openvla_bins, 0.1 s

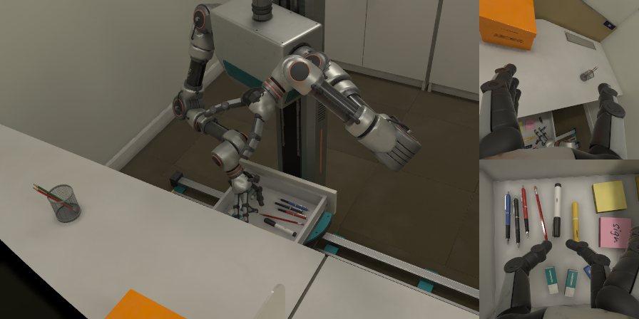R 66 170 2014, 52 80 31, -52 58 -63, 22, tips 0 -21 145, 23 103 129, 0 19 146, -23 103 129. L -31 -69 1428, -72 69 10, -65 -72 23, 126, tips 0 76 145, 23 -74 147, 0 -74 147, -23 -74 147. Base. Camera 1563, -8 -74 -67

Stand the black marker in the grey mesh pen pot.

133 134 129 128 128 128 44 128 128 128 128 128 128 128 128 128 128 128 128 128 128 128 128 128 128 255 128 128 128 128 128 128 128 128 128 128 128 128 128 128 128
